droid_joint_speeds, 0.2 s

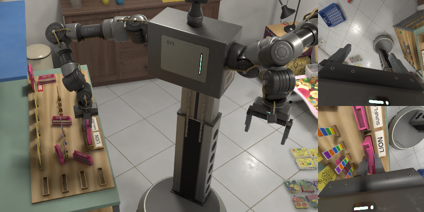R joints 66 72 -111 123 -55 -29 88, 287 -429 129, 1 -1 -100, -70 71 -1, 20. L joints -14 138 21 114 -68 42 138, 409 433 572, 0 0 -100, 0 -100 0, 110. Torso joints 923. Base. Camera 1414 578 1439, -69 -37 -62, -49 87 2

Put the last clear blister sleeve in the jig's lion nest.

[-0.01, 0.01, 0.00, 0.01, 0.00, -0.01, 0.00, 1.00, 0.01, -0.01, 0.00, 0.01, 0.00, 0.00, 0.00, 0.00, 0.000, 0.000, 0.000, 0.00]
